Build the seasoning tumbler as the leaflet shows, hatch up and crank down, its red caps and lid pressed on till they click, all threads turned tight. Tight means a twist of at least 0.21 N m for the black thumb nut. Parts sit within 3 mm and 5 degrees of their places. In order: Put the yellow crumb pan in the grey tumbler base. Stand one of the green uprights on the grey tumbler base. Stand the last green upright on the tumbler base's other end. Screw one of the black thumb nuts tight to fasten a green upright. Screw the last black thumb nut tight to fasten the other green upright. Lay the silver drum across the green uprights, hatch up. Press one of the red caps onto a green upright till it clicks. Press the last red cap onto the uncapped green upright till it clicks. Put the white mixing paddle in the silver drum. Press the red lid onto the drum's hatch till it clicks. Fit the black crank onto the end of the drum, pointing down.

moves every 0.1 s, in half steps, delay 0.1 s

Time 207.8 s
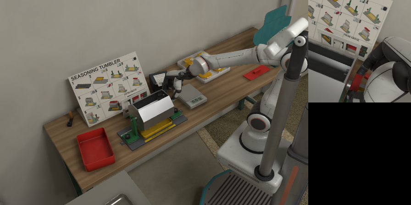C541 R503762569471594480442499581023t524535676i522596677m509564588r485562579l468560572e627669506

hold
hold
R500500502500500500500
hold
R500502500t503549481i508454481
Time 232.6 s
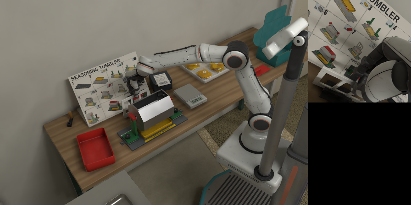C541 R456765582500600500450500587000t521554677i534574679m509577678r486557591l470556582e574675527

Rr500500496
Rr500501496l500501497
Rm499490495r500501496l500501497
hold
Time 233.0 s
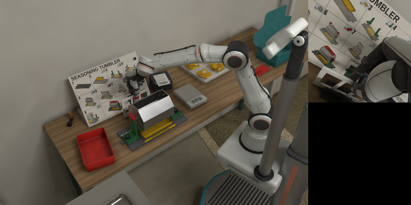C541 R456765582500600500450500587000t521554677i533574678m509576677r486558586l470557578e574675527

Rr500501496l500501497
R502494500
R502480500r499501497l500501497
R504466499r499501498
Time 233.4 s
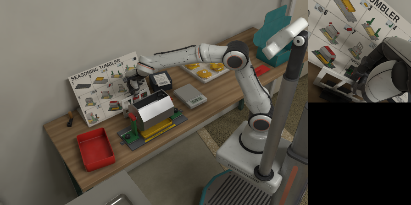C541 R456764582500600500450500587000t521554677i533574678m508576677r486558582l469559574e574675527

R504452499
R504444499r500502498
R504434498
R507426495
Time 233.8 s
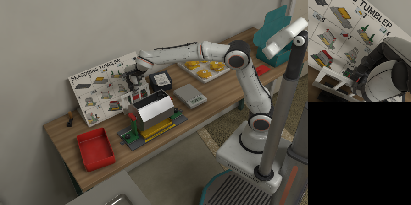C541 R456754582500600500450500587000t521554677i533574678m508576677r486560580l469559573e577674526

R513414488
R516404482
R523390473502498502500
R532384464
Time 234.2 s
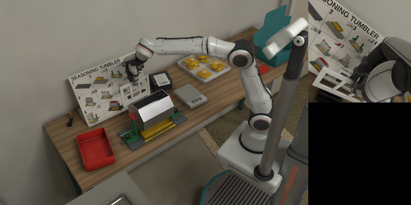C541 R458735578499600501450499587000t521554677i533574678m508576677r486560579l469559573e582672524

R542384448
R549394437500500500500
R559416424
R566442415
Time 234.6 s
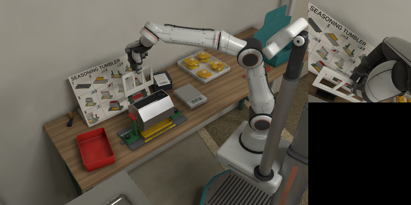C541 R467711567497600502450497586000t521554677i533574678m508576677r486560579l469559572e592669519

R564464417
R552484433500500500500
R531516460
R514542486
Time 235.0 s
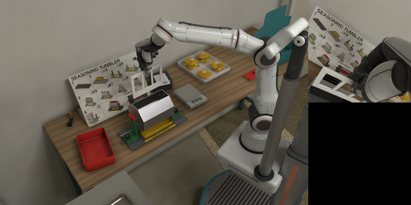C541 R479704550496600503450495586000t521554677i533574678m508576677r486560579l469559572e604667516

R504548499
R502532502
R502516502
hold
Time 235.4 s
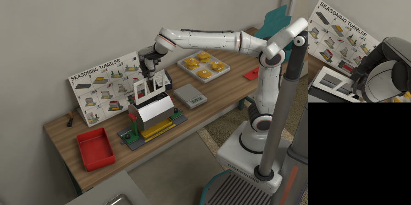C541 R479713549497600503450496586000t521555677i533574678m508576677r486560579l469559572e605667516

hold
hold
R502500502
R502504502502500504500
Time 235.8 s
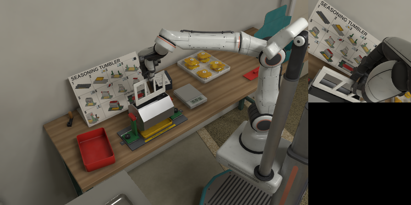C541 R479713550497600502450497586000t521555677i533574678m508576677r486560579l469559572e605667516

R502508502505500505500
R504508501
R504508501
R502508502
